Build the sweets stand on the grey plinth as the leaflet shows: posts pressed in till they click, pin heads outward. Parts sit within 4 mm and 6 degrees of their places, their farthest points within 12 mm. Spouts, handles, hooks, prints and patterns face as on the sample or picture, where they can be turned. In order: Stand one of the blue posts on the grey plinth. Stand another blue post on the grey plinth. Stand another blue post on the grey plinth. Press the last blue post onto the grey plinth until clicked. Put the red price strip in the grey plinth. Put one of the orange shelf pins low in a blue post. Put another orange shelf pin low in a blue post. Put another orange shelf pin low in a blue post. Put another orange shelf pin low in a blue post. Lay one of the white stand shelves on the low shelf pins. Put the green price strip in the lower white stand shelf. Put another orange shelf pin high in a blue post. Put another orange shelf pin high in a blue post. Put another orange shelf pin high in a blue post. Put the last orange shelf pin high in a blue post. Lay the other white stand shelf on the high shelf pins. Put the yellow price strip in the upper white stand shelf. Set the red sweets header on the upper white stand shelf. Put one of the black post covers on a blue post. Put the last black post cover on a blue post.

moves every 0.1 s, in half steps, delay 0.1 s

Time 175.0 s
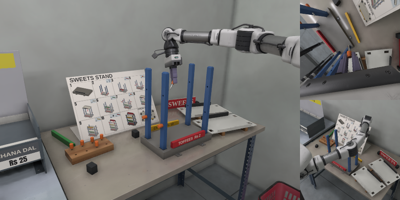C518 R531560501509596474476528593012e594507458

R518516541488492530500
R524528533488492532500
R533536520489492534500
R535536507487492535500
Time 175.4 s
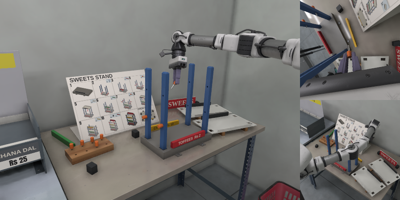C518 R535564508490594466465529589012e597512459

R534536497489492536500
R535534490489494536500
R534530486491494536500
R533528485491496536500
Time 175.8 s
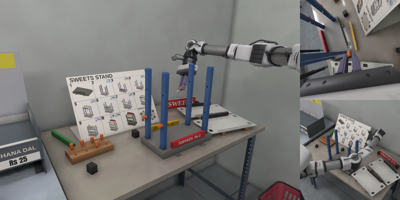C518 R542571507469586459454524585012e612521459

R533528483491496536500
R532528481492496538500
R531526479492498538500
R531524479494498537500
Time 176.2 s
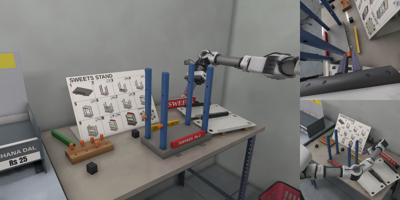C518 R548577503450573453446515583012e626533456

R531524479494500537500
R531524477493500535500
R532528474494500531500
R532528472496500522500
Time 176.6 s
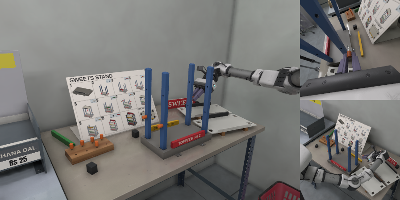C518 R554581499435558451444506582012e637545450

R524524473499500513500
R513516478
R504508486
R502504493498500501500
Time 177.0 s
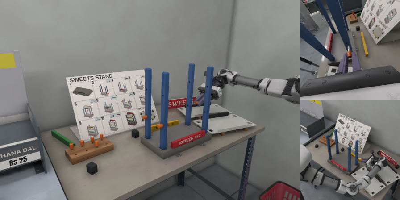C518 R558586494429550451443500582012e643553444

hold
hold
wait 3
R498500499
R493498498502500499500
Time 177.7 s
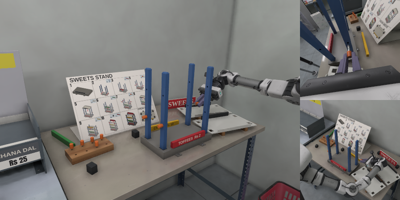C518 R559586493429550450443501582012e643554443

R490498494
R492498494
R492500494
R492500494
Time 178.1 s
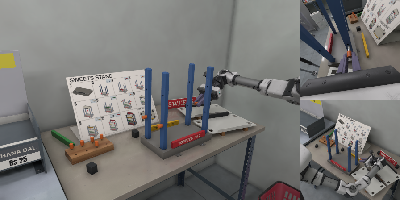C518 R557586492429550451443500582012e643554443

R490500493
R490500493
R490500494
R492500494
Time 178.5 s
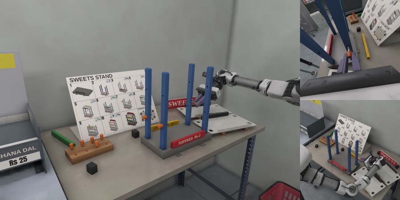C518 R555586491429550451443500582012e643555443

R492500494
R490500493
R490500494
R492500494
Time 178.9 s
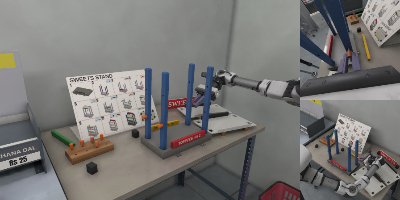C518 R553586490429550451443500582012e643555442

R492500494
R490500493
R490500493
R490500493
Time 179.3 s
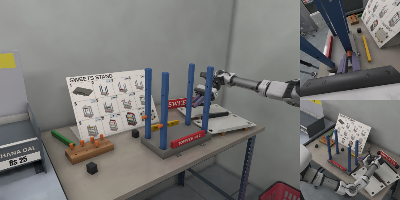C518 R552586489429550451443500582012e643556442

hold
hold
R497500497500500500518
hold
hold
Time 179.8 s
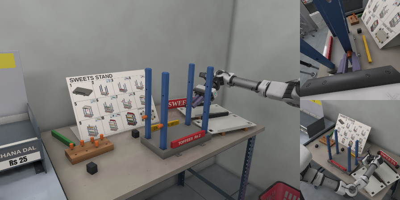C518 R551586488429551451443500582012e643556442

hold
hold
hold
hold
hold
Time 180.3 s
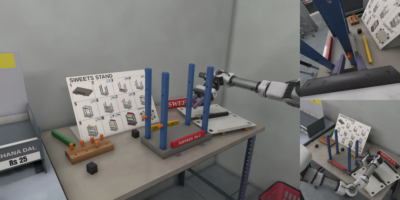C518 R550586487429550451443500582030e643556442

hold
Re504486507
Re512466513
R500500500e517450518
Re516446519
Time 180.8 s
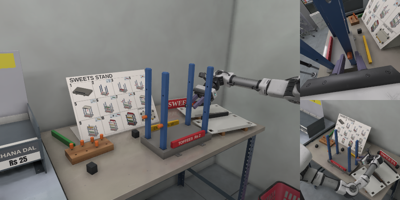C518 R550586487429550451443500582030e644553443

Re514444519
hold
Re504478507
R500500500
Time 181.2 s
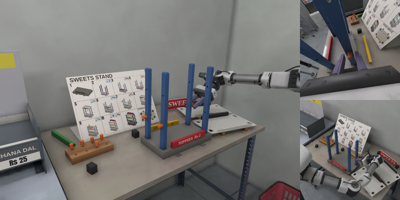C518 R550586487429550451443500582030e647544446

hold
hold
R503498503
R515490510
R527476524
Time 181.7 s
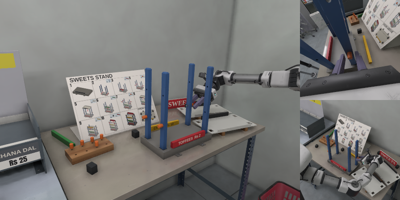C518 R550586487429550451443500582030e647542446

R525454539
R508436552
R473426553
R440424546
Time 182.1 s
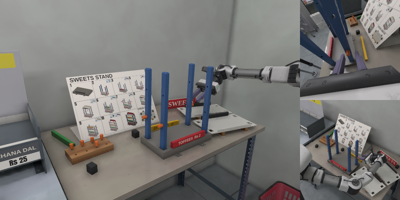C518 R555578495429550451443500582030e646538449

R415428536
R405434531
R398438522
R397440516500500500500
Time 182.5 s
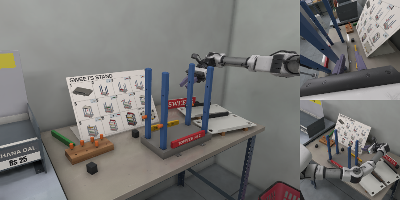C518 R540563503429550451443500582030e630529456

R395444511
R391446505
R392450499504500501500
R390452493509498504500
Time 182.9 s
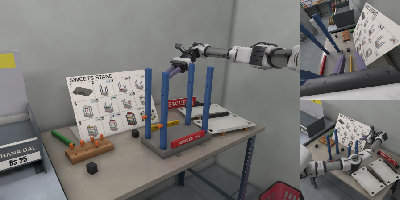C518 R519551506429550450443500582030e609522459

R392454486519494507500
R394460478525490510500
R400464470532486512500
R404470462536484511500
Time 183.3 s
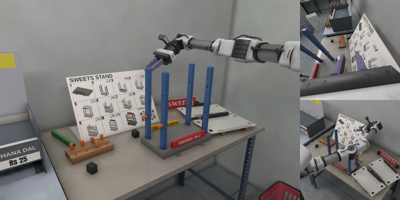C518 R497542503429553453439489579030e590516457

R410474454538486510500e477472492
R416480445538486508500e490472494
R426488437537486506500
R431492432538486504500
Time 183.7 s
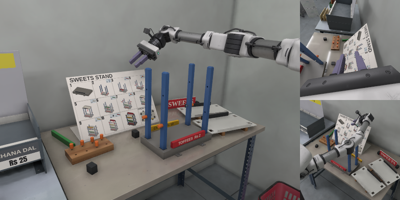C518 R478537495431560460433466566030e583511456

R436502428538486502500
R442506425538486502500
R447512423539484499500
R451516422539484497500
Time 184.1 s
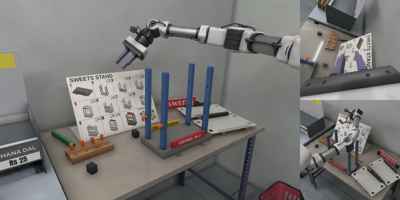C518 R464536480433568470428450547030e582506455

R454522424538486496500
R457530427538486496500
R458534431538486494500
R460538432537486492500
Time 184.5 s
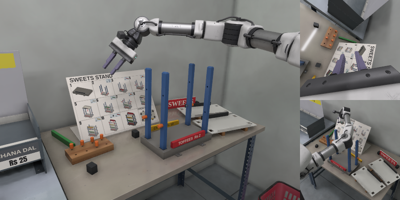C518 R455541465438577484422442524030e578500453

R461542436537486490500
R463546442536486488500
R463552448536486486500
R464554452537486483500
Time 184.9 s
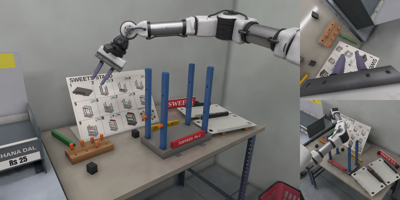C518 R447548454444582496417444504030e568495447

R467558455534486482500
R470560459534486482500
R472564466534486480500
R475568470534488480500
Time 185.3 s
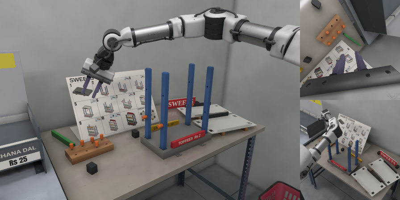C518 R439561443455588514412458480030e555494438

R478570475533488478500
R482572480533488476500
R485576483530488475500
R487582485528490475500
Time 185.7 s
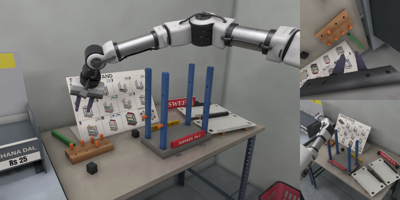C518 R435575438467589531409478465030e541499426

R491582490521494480500
R494574493515496486500
R498556499509498493500
R499538498
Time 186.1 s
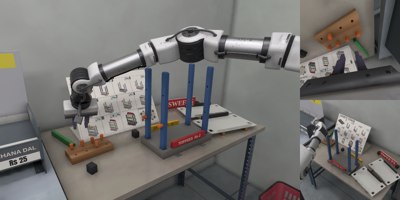C518 R432591436478587543409498458030e531511414

R500520500502500499500
hold
hold
R500500500
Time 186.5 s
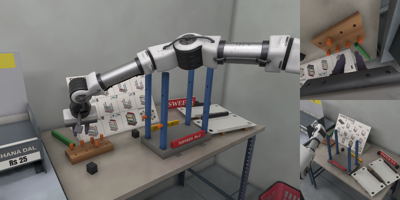C518 R432596435479587545409500458030e530515412

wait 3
R500516500
R499532502
R499542502
R500538500
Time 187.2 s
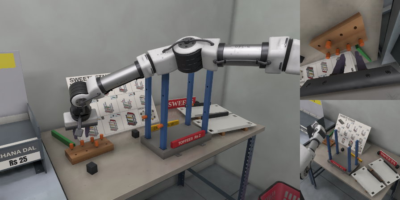C518 R432600436479587545409500458030e529517411

R502528499
R500518500501500502500
hold
R500504500
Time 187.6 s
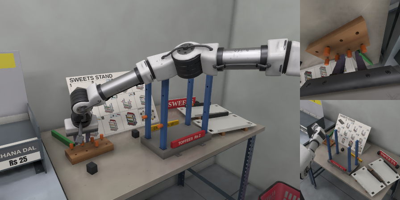C518 R432606436478587545409500458030e529521410

hold
R500500500500500500470
hold
hold
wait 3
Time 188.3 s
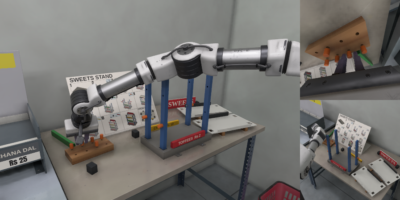C518 R432606436478586545409499458015e529521410

hold
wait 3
R500492500
R500482500
R501468502
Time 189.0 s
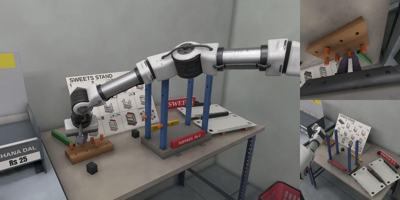C518 R432605436478586545409499458013e529521410

R500460500
R502446501
R508432500e511442518
R518414503497502503500
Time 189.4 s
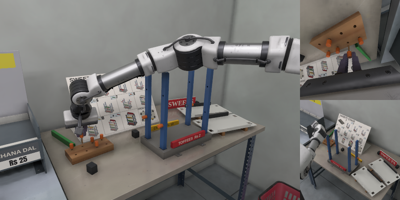C518 R433596436478586545409499457013e530515413

R528404505495506505500
R541398505490508509500
R551400504487510512500
R558400509483514515500e577428568
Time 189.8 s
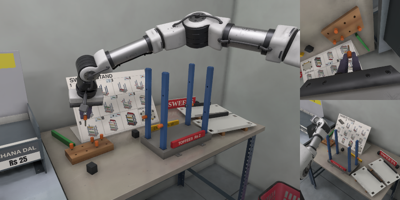C518 R438579436476587543408494460013e537499421

R563404509483516515500e585442568
R565408511481516516500e593464572
R568410512480516518500e598482575
R573414517480516516500e603500573
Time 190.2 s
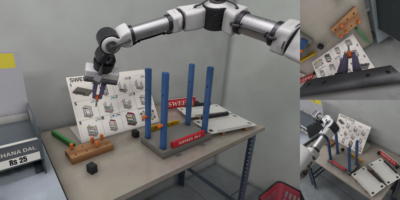C518 R452557438469588535406478472013e553486434

R576414520480516516500e605500564
R581420521478516517500e606492551
R583424523477516515500e607500547
R585428528477516515500e605516543
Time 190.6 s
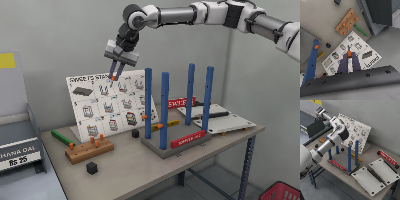C518 R468540442461588526408464487013e575485447

R586432532477516513500e608516536
R589438535475516513500
R591442537475516513500
R594448540475516513500
